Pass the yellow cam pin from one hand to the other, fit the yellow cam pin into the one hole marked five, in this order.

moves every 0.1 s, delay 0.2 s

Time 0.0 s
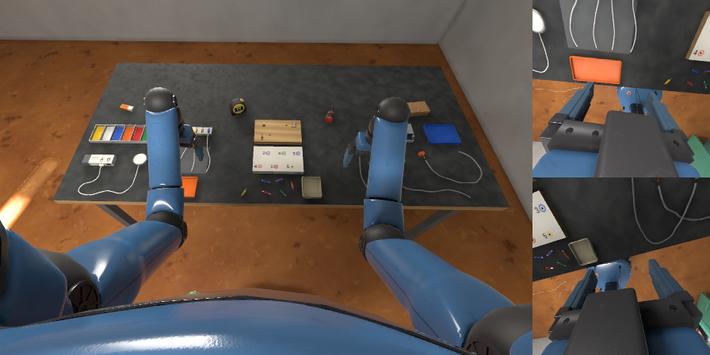C560 R579675362500600500599500490094e566639286 L437675370500600500599500490094e446641294

hold
R500502500 L500502500
R500508500e500508500 L500508500e500508500
R500516500e500517500 L500516499e500517500
R500522500e500522499 L500523499e500522499
R500525500e500522499 L500525500e500522499
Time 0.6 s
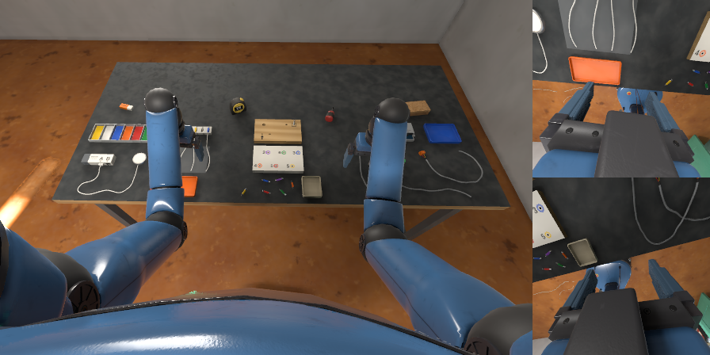C560 R579676362500600500599500490094e566638286 L437676370500600500599500490094e446640294

R500524500e500521499 L500523501e500521500
R500521500e500521500 L500521500e500520500
R500519499e500520500 L500520500e500520500
R500518499e500520500 L500519499e500520500
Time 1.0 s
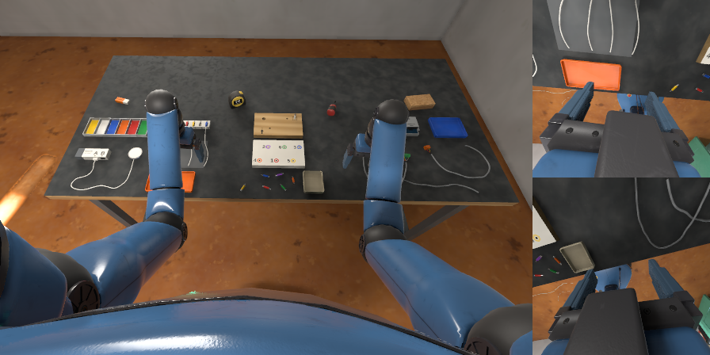C560 R579677362500600500599500490094e566638286 L437677370500600500599500490094e446640294

R500519500e500520500 L500519500e500520500
R500517500e500520501 L500517500e500520501
R500511500e500516501 L500510500e500516502
hold
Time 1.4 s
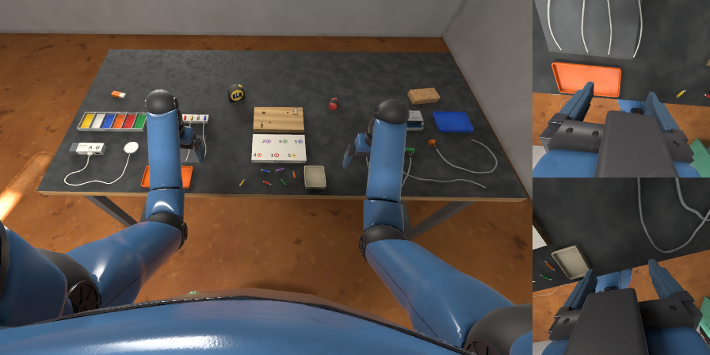C560 R579677362500600500599500490094e566638286 L437677370500600500599500490094e446640294

hold
hold
hold
hold
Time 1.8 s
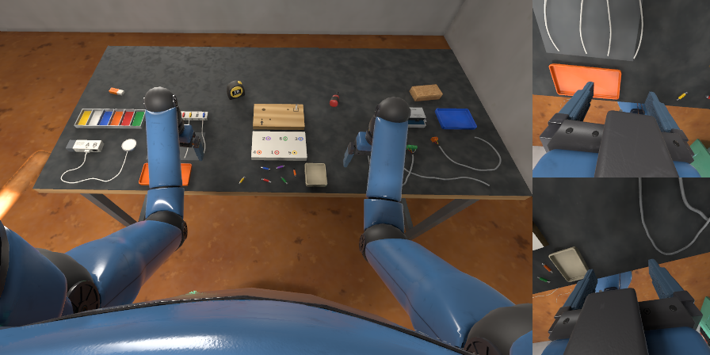C560 R579675362500600500599500490094e566639286 L437675370500600500599500490094e446641294

R500500500500500500460 L509502497500503500460
R500500500500500500460 L520503493500506500460
R500500500500500500460 L531505488500509500460
L539506486500511500500
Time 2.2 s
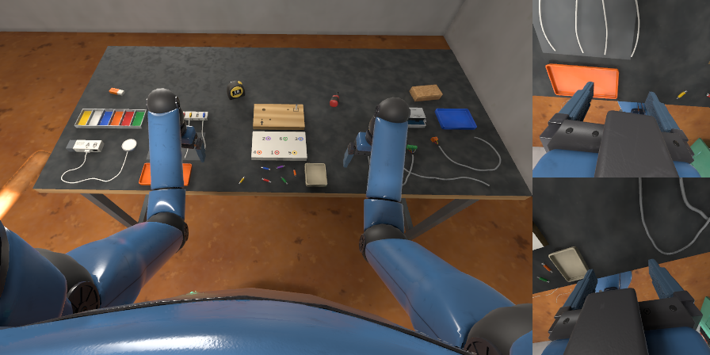C560 R579676362500600500599500490094e567639286 L440676369500600500599500487094e447641293

L543507484500513500500
R500499499500500500460 L544507484500513500460
R500500500500500500460 L545510484500513499465
R500500500500500500470 L544513484500513499500
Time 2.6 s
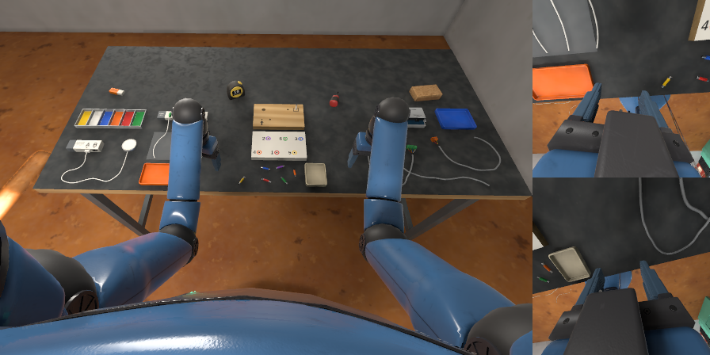C560 R579676362500600500599500490059e566639286 L456679363499600500595501470062e452644288

L539517486500511500500
L532519488500509500500
L521518492500506499500
L512515495500504499500
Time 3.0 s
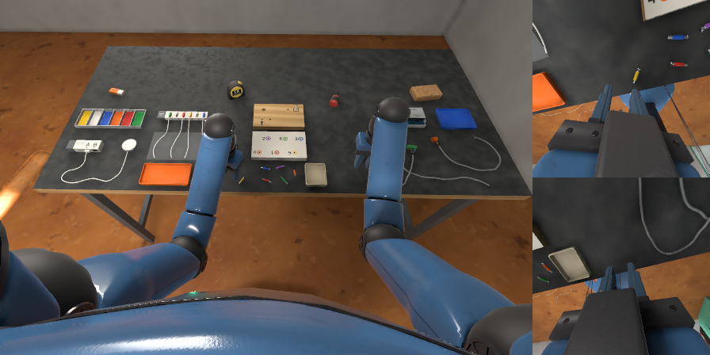C560 R579676362500600500599500490024e566639286 L475685357499600500588501453034e458646281

R499500500 L506509498
hold
hold
hold
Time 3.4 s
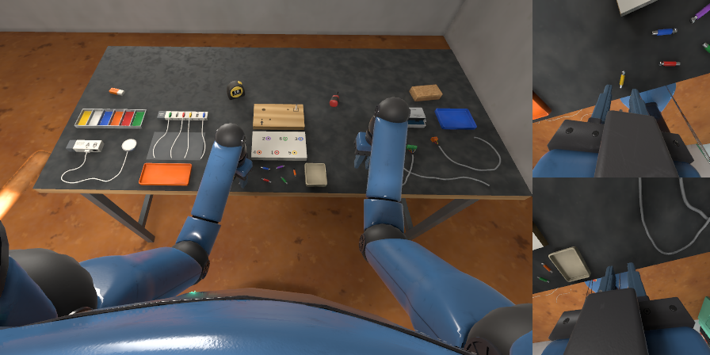C560 R579676362500600500599500490024e566639286 L480691355500600500586500449034e459647279

L500500500
L500500500500500500485
L500502500
L500504501
L500506501500499500500
L500505501
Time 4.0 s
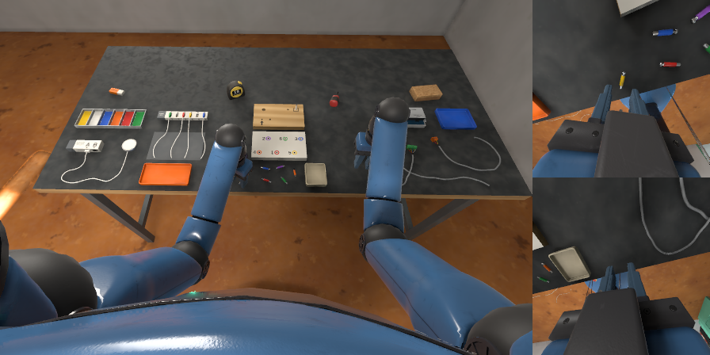C560 R579676362500600500599500490024e566639286 L480691355500600500586500449028e459647279

L500505501
L500505501
L500505500
L500504500
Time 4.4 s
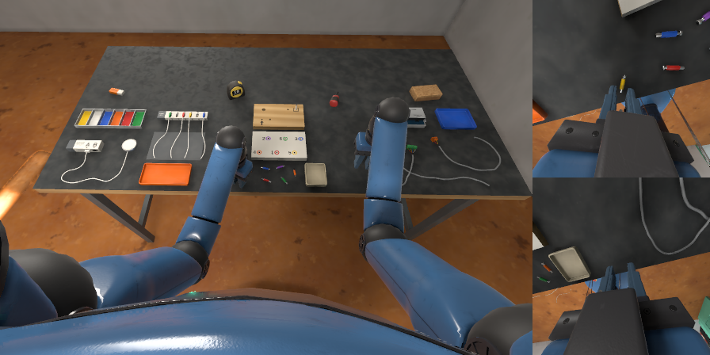C560 R579676362500600500599500490024e566639286 L480694355500600500586500449019e459647279

L500504500
L500503500
L500502500
L500502500
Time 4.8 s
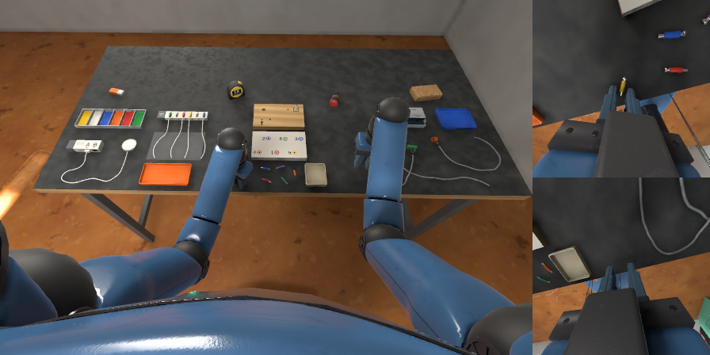C560 R579676362500600500599500490024e566639286 L480696356500600500586500449019e459647279

L500503500
L500504500
L500500500
hold
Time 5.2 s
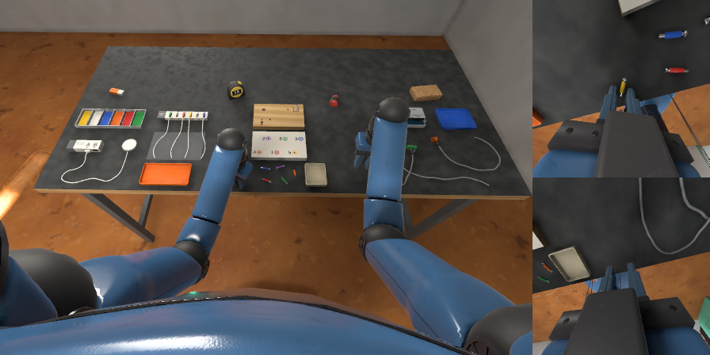C560 R579676362500600500599500490024e566639286 L480696356500600500586500449019e459647279

hold
hold
hold
hold
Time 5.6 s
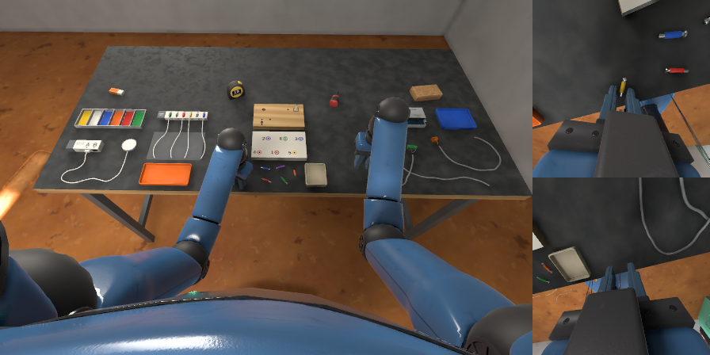C560 R579676362500600500599500490024e566639286 L480696355500600500586500449019e459647279

L500500500500500500482
hold
hold
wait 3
R499499500 L500498500
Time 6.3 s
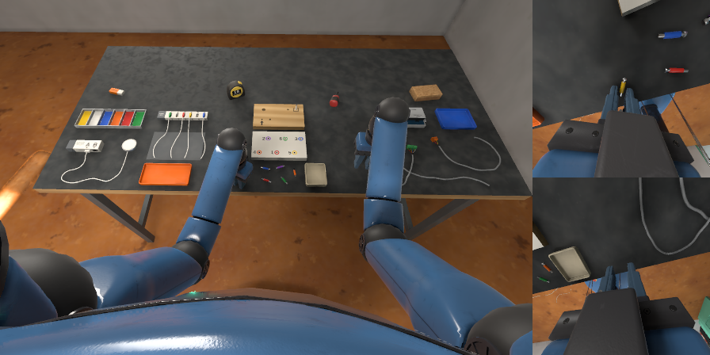C560 R579676362500600500599500490024e566639286 L480696356500600500586500449008e459647279

R494498501501500502500 L500488500
R488497502501500504500 L501478501500502498500
R482495502501499506500 L504474503502507495500
R477494502502499508500 L507476505503512492500
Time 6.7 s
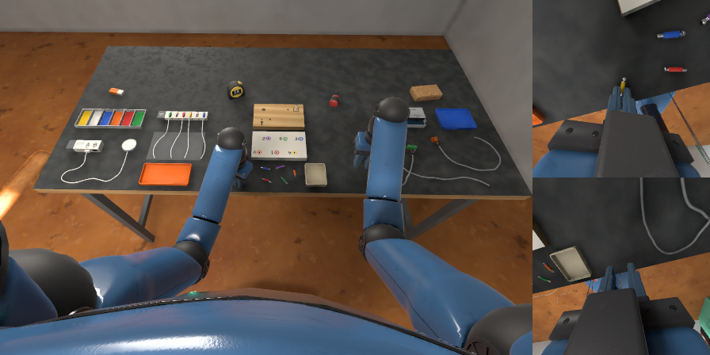C560 R578675362499600500599502490024e566639286 L480694356500600500586500449006e459647279

R474493503503500510500 L509483506503514491500
R471492504503500511500 L510490507503515491500
R469491504503499511500 L510493507503515491500
R468491504503499511500 L510493507504515490500
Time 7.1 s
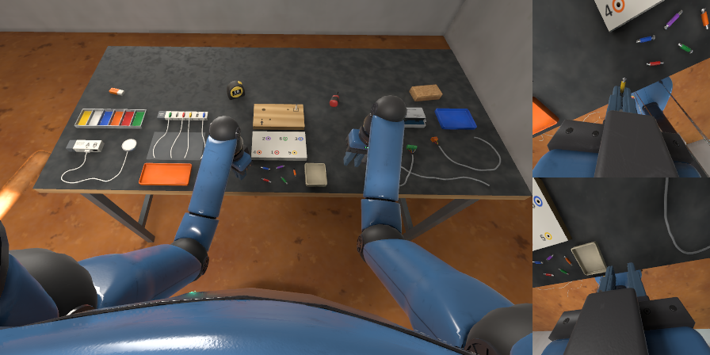C560 R569673363487599503599513491024e565639286 L482684358511599503577494437006e458647281

R468491504504499511500 L510493507504514490500
R468491503504499511500 L510493507505514490500
R468491503503499512500 L510493507505515490500
R468490504503500512500 L510493507506515491500
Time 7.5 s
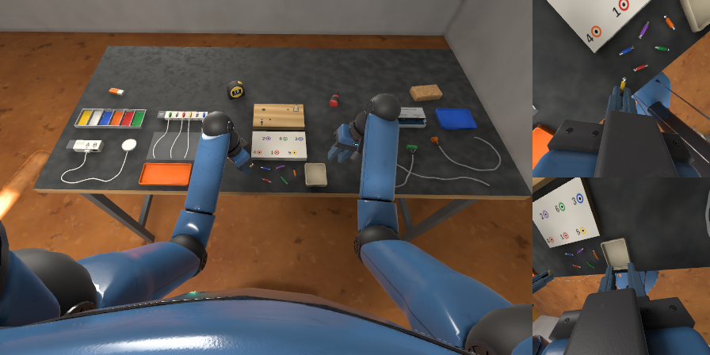C560 R555669365471595508595529493024e563639285 L487681361526597504559488421006e457646282

R469490504503500511500 L510494507507514491500
R469490504503499511500 L510495507507513490500
R468490504503499512500 L510494507507513490500
R468491504503499512500 L509494507508513491500
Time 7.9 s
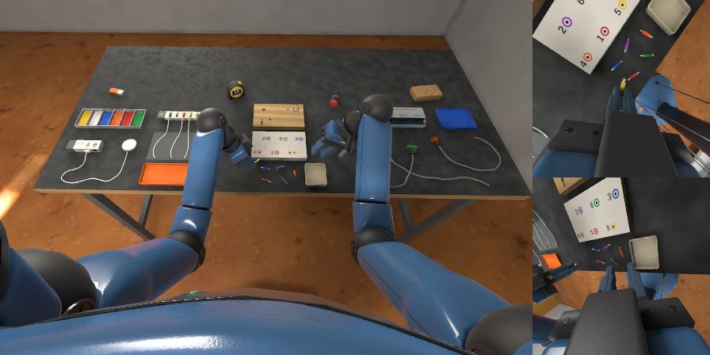C560 R541665366455589512589545495024e561640285 L491678364540591505538489408006e456645284

R467492504504499511500 L509495506508513491500
R466493504504499511500 L510495506508513491500
R467496504503500510500 L509495507509513491500
R470501504502500508500 L509496506509512490500
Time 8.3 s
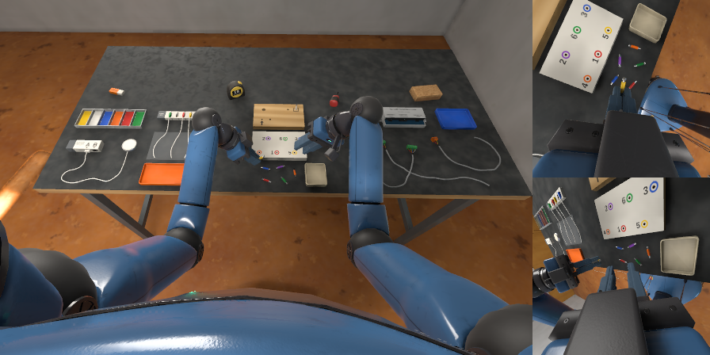C560 R526661368441579515580560499024e559640284 L496676367554584506518495402006e455645286

R476506504502500506500 L509496505508512491500
R481508504 L508496505507511492500
R488508503500500501500 L505496504506508494500
R493506502 L503498503504505496500
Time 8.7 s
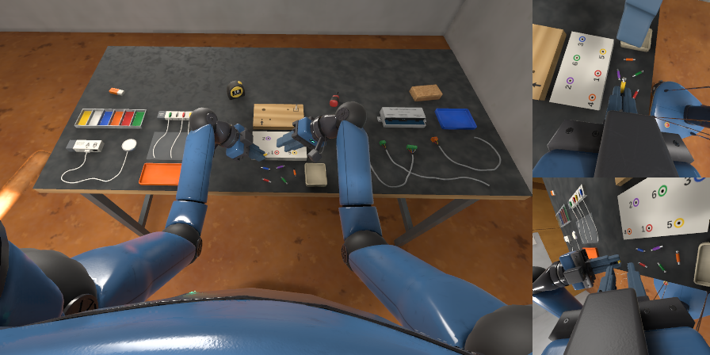C560 R513661370432571517572569502024e557641283 L500675370566575504498507400006e454644288

R497504500 L502499501502502498500
hold
hold
hold
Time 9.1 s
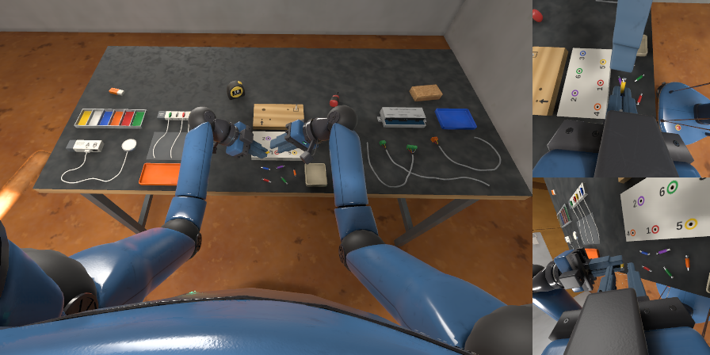C560 R510664371431570517571570502024e555641283 L502674371571570503490514401006e454643290

R496503501
R493507502
R491508502500499500500
R491508502501499500500
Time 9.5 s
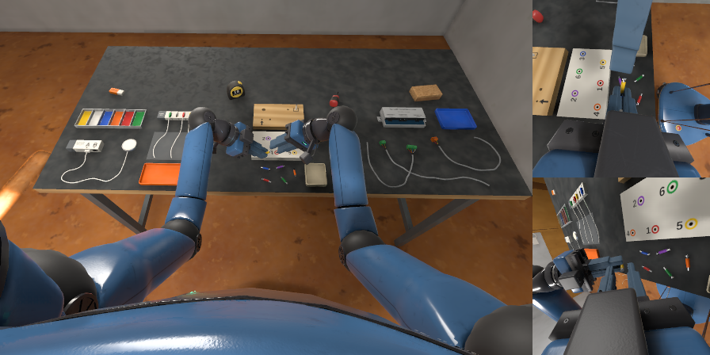C560 R509665371431570517571570502024e555641283 L502673371571570503491514401006e454643290

R492507501
R493506501
R496504501
hold
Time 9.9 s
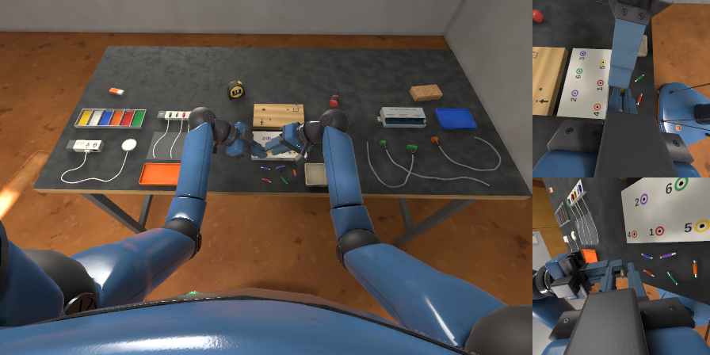C560 R505668372431570517571570503024e554640284 L502674371571570503491514401006e454643290

hold
hold
R500499499500500500476
hold
R500500500
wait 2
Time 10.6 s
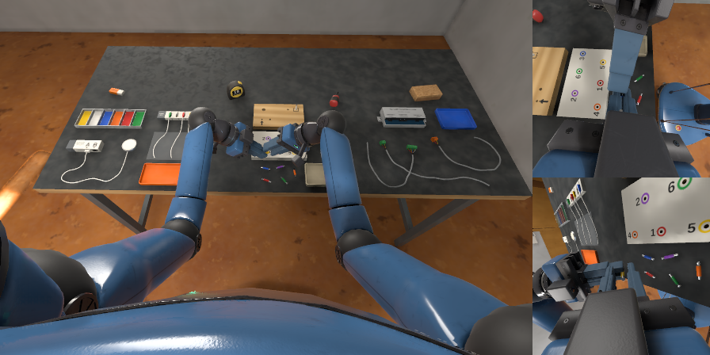C560 R504669372431570517571570503024e553640284 L502674371571570503491514401006e454643290

hold
hold
hold
hold
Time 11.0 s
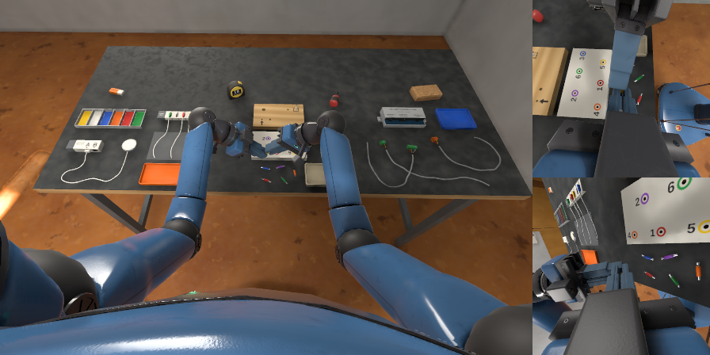C560 R504670372431570517572570503006e553640284 L502673371571570503491514401006e454643290

hold
L500500500500500500524
hold
hold
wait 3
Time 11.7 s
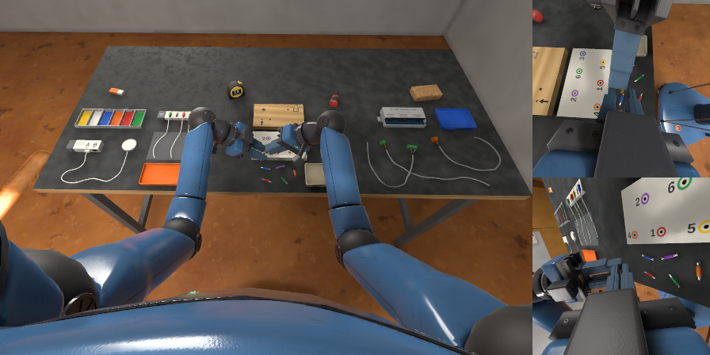C560 R504670372431570517571570503006e553640284 L501674371571570503491514401029e454643290

R504500501499500498500 L498498500
R511500502498500495500 L495496500
R516502505497500491500 L490493500
R518505510496501486500 L487492500
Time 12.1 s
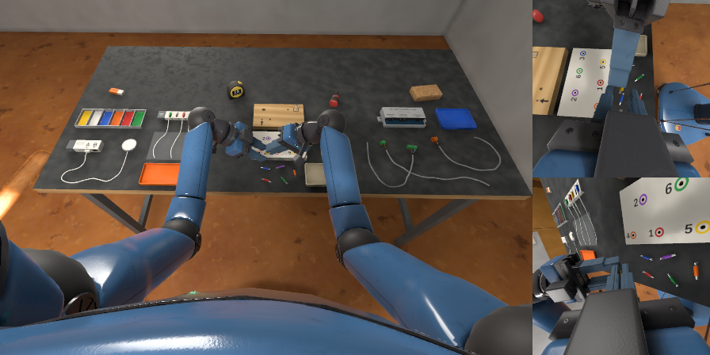C560 R505670373432572516573568503006e553640284 L501673371571570503491514401030e454643290

R518506512496502483500 L483491501
R517506512495502481500 L480489502
R517506512495501481500 L477488503
R518505512495501481500 L476488503
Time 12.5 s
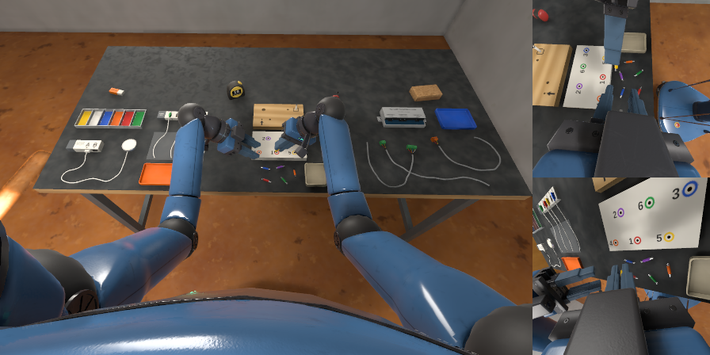C560 R513672377449585513586552498006e552636290 L494669371571570503491514401030e452643291

R519505512495502481500 L477489503
R519505512495502481500 L479490503
R518505512495501482500 L481491502
R517506511495501483500 L484492502
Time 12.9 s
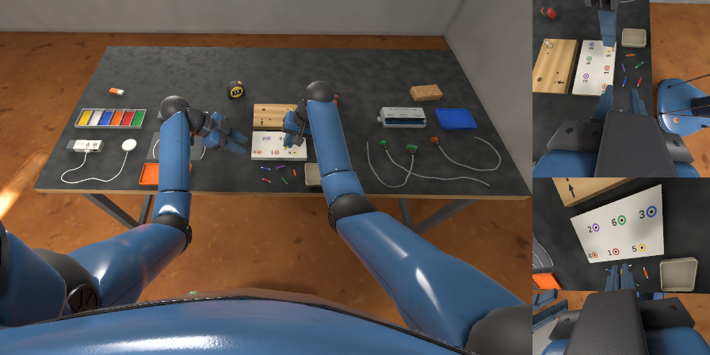C560 R521675382476597506597525493006e549629299 L484665373571570503491514401030e448642293

R513509509497501486500 L488494502
R507513505499501492500 L491496501
R503513501 L495497500
R502507500500500499500 L498498500
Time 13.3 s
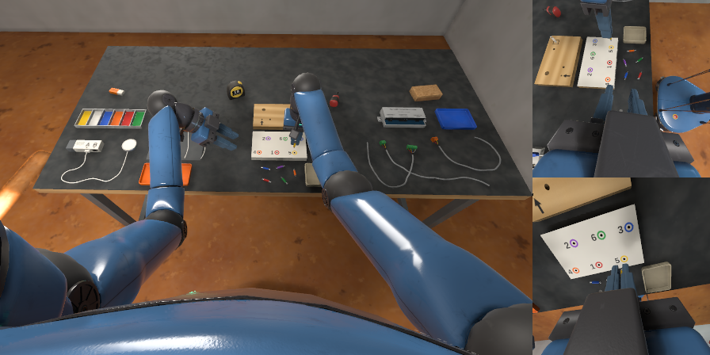C560 R528678387498600500600502490006e545619308 L478662374571570503491514401030e446640295

R501502500
hold
hold
hold
R500505500
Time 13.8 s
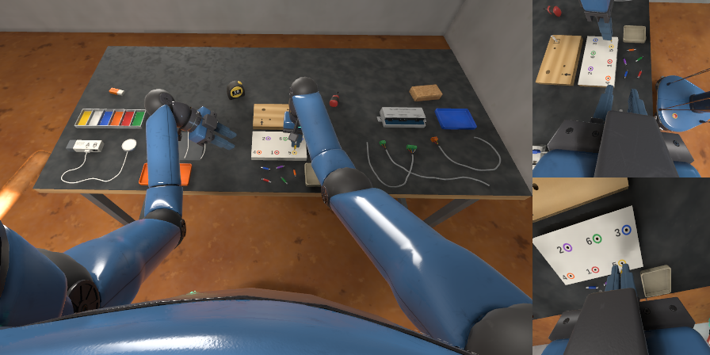C560 R528681387500600500600500490006e544618309 L477661374571570503491514401030e445640295

R501510501
R502511502
R501509501
R501508500
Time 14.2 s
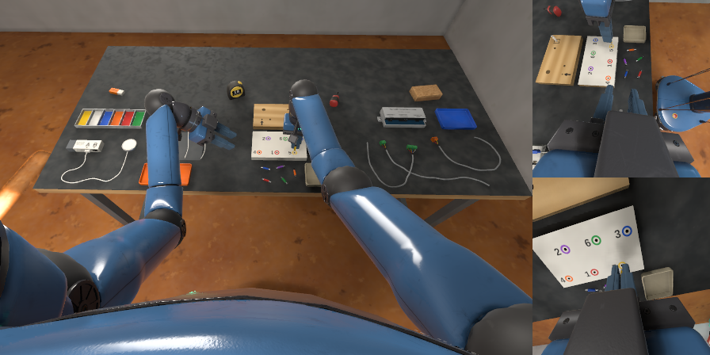C560 R528684387500600500600500490006e544617309 L477661374571570503491514401030e445640295

R500506500
R500505500
R500505500
R500505500
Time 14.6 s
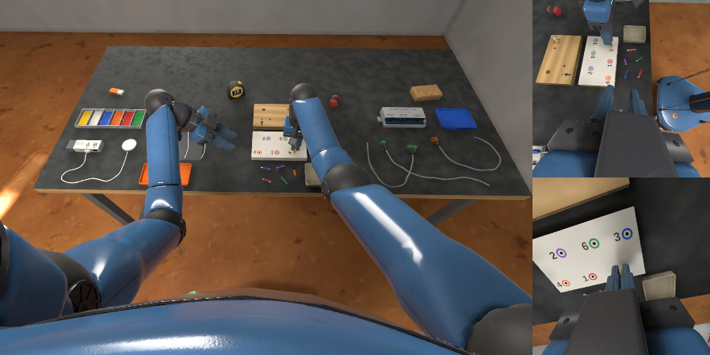C560 R529687388500600500599500490006e544616310 L477661374571570503491514401030e445640295

hold
L500500501
hold
hold
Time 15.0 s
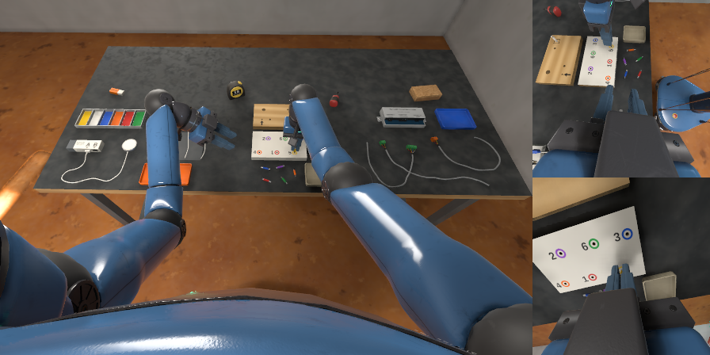C560 R529688388500600500600500490006e544615311 L477661374571570503491514401030e445640296

R500505499
R500507499
R500509499
R501510498
R501510498
